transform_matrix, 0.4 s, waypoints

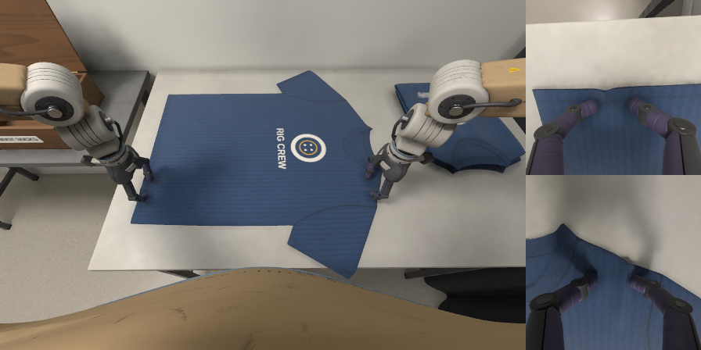R 363 -297 17, 0 0 -100, -100 -1 0, 38, tips 0 -27 146, 0 27 145. L 357 318 17, 0 0 -100, 100 1 0, 37, tips 0 27 146, 0 -27 146. Base. Head 0 60. Camera 87 0 555, 49 0 -87, 0 -100 0
right matrix: 0.005 -1.000 0.002 0.363 -1.000 -0.005 0.002 -0.297 -0.001 -0.002 -1.000 0.017; gripper: 0.038; thumb: 0.000 -0.027 0.146; index: 0.000 0.027 0.145
left matrix: -0.005 1.000 0.002 0.357 1.000 0.005 0.000 0.318 0.000 0.002 -1.000 0.017; gripper: 0.037; thumb: 0.000 0.027 0.146; index: 0.000 -0.027 0.146
base: 0.000 0.000 0.000
head: 0.000 1.051

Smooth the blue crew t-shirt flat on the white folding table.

right matrix: 0.006 -1.000 -0.003 0.362 -1.000 -0.006 0.000 -0.297 0.000 0.003 -1.000 0.014; gripper: 0.000; thumb: 0.000 -0.005 0.140; index: 0.000 0.000 0.139
left matrix: -0.006 1.000 -0.002 0.356 1.000 0.006 0.001 0.319 0.001 -0.002 -1.000 0.013; gripper: 0.000; thumb: 0.000 0.006 0.141; index: 0.000 -0.002 0.140
